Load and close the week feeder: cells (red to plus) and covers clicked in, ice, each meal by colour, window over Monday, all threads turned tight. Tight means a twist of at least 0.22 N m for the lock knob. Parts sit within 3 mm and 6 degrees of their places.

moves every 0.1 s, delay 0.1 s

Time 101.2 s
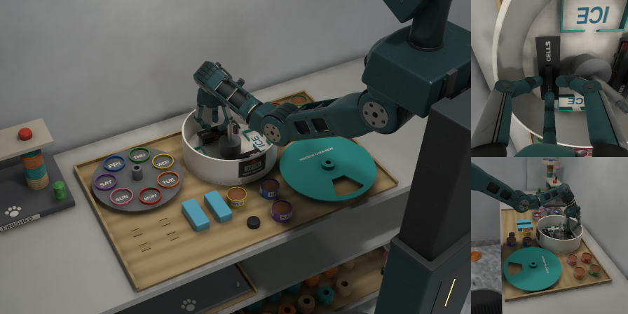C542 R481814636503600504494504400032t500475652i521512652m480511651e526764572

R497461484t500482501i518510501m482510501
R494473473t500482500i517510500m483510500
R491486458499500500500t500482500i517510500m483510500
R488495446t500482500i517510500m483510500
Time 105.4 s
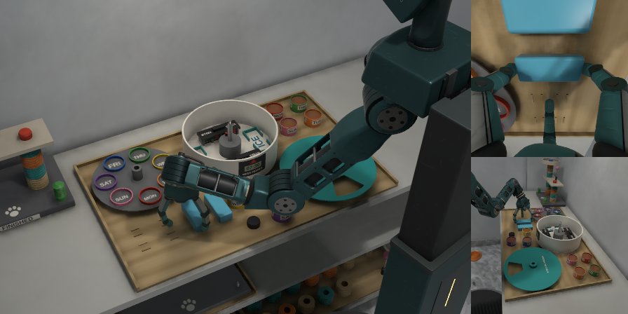C542 R462826551500600500496500400096t500435653i556532654m466519653e526781529

hold
hold
Rm505497501
Rm507496499
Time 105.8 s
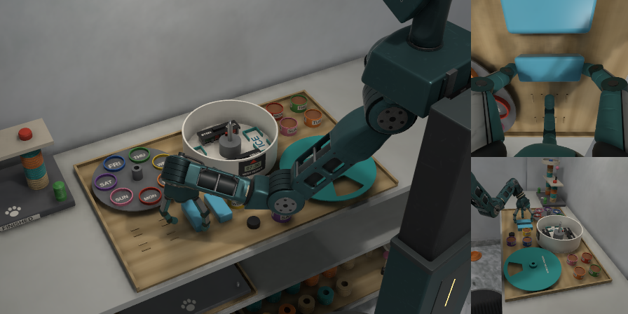C542 R462826551500600500496500400087t500435653i556532654m478513651e526781529

Rm511494495
Rm511494494
Rm511494494
Rm510494493
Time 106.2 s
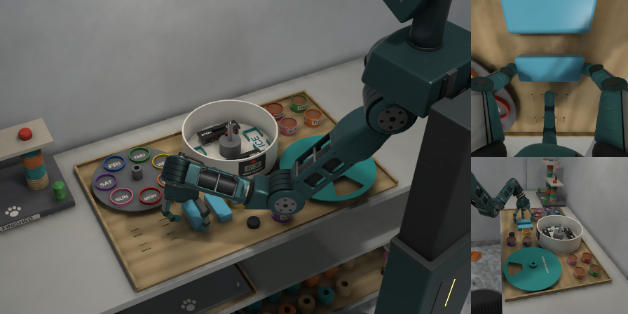C542 R462826551500600500496500400078t500435653i556532654m489506646e526781529

Rm510494493
Rm510495492
hold
hold
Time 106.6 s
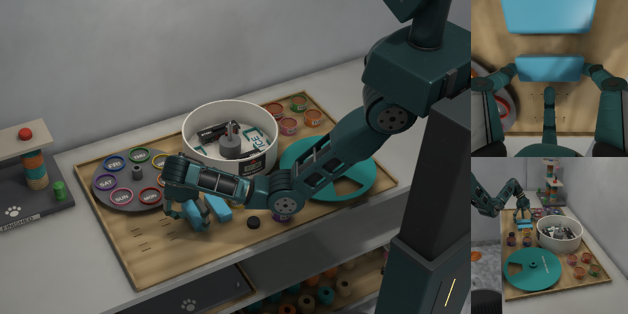C542 R462826551500600500496500400071t500435653i556532654m501499638e526781529

Rm507496495
Rm507496495
Rm507496495
hold
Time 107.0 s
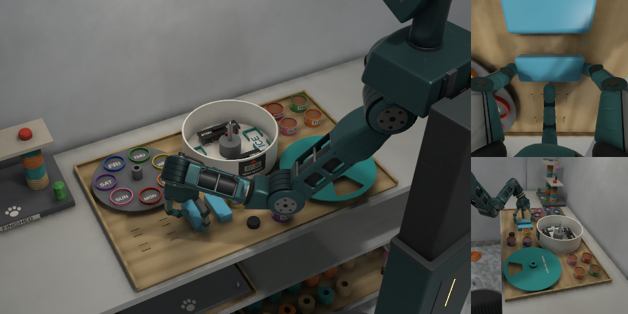C542 R462826551500600500496500400076t500435653i556532654m508495633e526781529

hold
hold
hold
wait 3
R500492500
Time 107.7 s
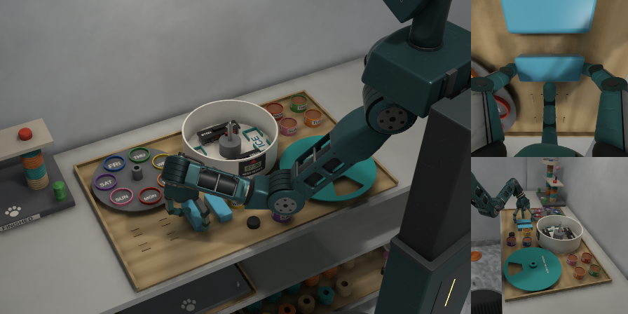C542 R462826551500600500496500400078t500435653i556532654m511494631e526781529

R501483501499499500500
R504471506500497500500
R508462514500494499500
R513458524500490499500
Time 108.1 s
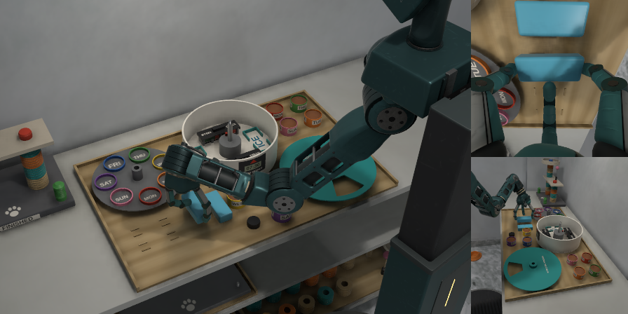C542 R464815554500600500500500400078t500435653i556532654m511494631e525781531

R518459533501486499500
R520461536501485499500
R521463537500486499500
R523470540501493499500
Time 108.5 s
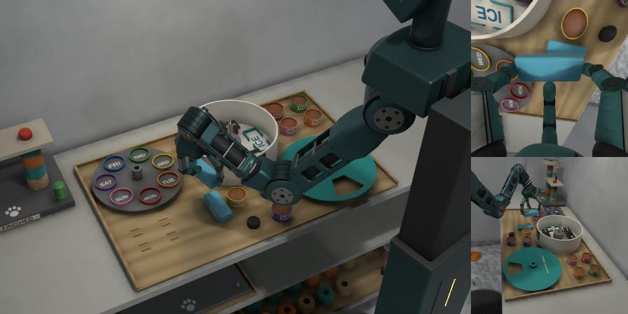C542 R472797569500600500521500402078t500435653i556532654m511494631e526780539

R524479543501501500500
R526486547501507500500
R527489550501511499500
R528490550501512499500
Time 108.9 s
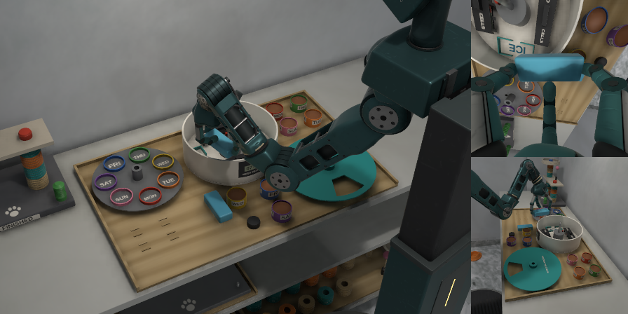C542 R482791586501600501516501401078t500435653i556532654m511494631e527779547

R528491550501512499500
R527495548502511499500
R526500546502509500500
R525513544501505500500
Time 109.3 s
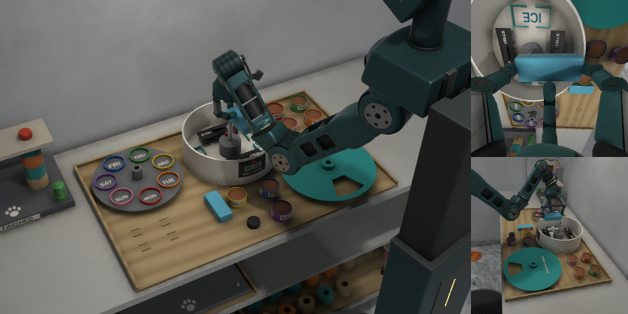C542 R496788610502600503497503400078t500435653i556532654m511494631e532776561

R524526542501502499500
R521533537
R517536531
R511542519
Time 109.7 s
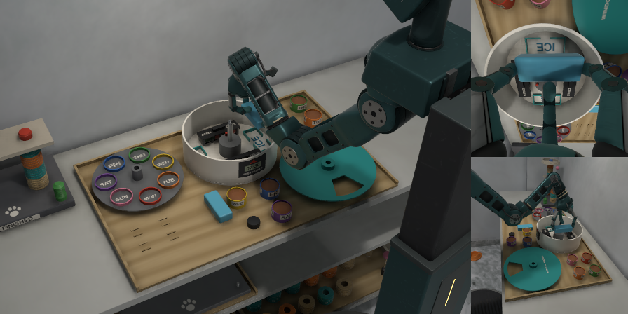C542 R505801627503600503495503400078t500435653i556532654m511494631e540779566

R504544507
R500535500
R499523499
R500512500
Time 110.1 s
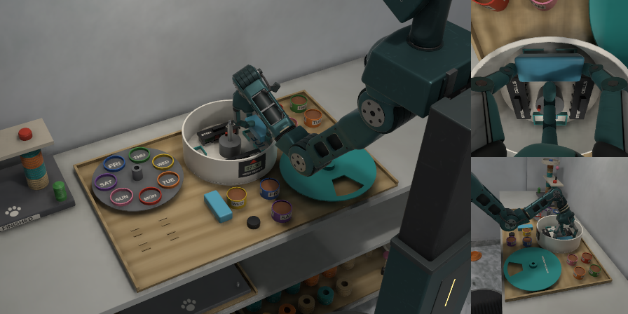C542 R506815629503600503496503400078t500435653i556532654m511494631e544782563

R500506500501500500500
hold
R500501499
hold
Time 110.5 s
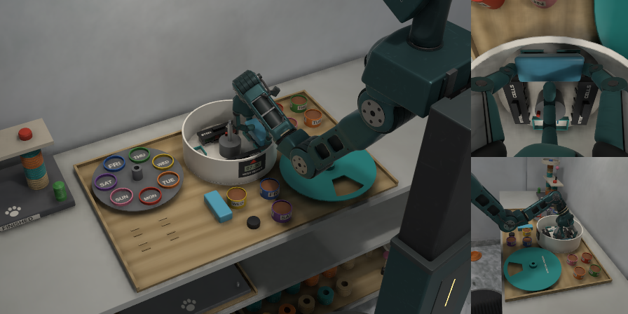C542 R506818629503600504495504400078t500435653i556532654m511494631e545783562

hold
hold
R499504500500500498500
R499509499500500496500
R499508499
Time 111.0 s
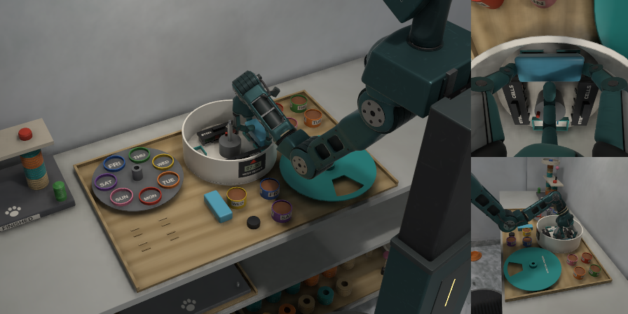C542 R506819629504600504495504400078t500435653i556532654m511494631e545783562

R500504500
R501504500500501502500
R501504500499501503500
R502504501498500504500
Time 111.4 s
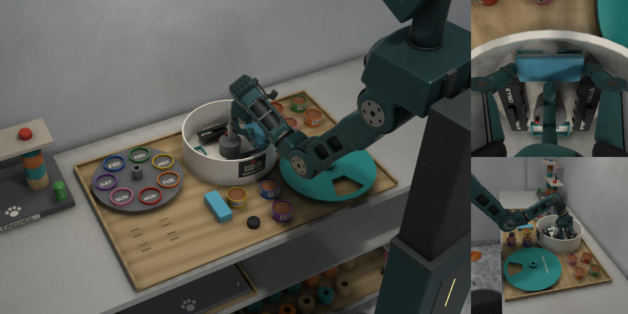C542 R506822628504600503495503400078t500435653i556532654m511494631e545783562

R501504501498500504500
hold
hold
hold
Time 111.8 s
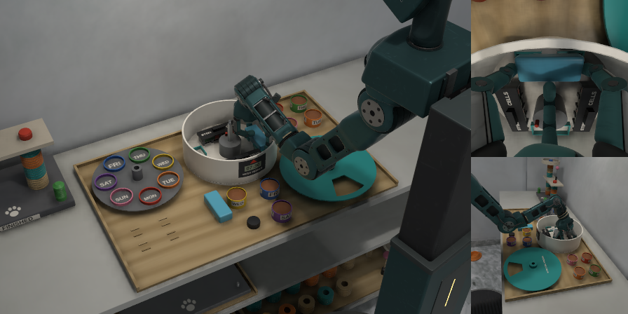C542 R506823629500600501495501400078t500435653i556532654m511494631e546784562

Rt500492499i506504499
Rt500490498i508504499
Rt500489498i508505499
R501500500t500494499i506503499
Rt500498501i502501500
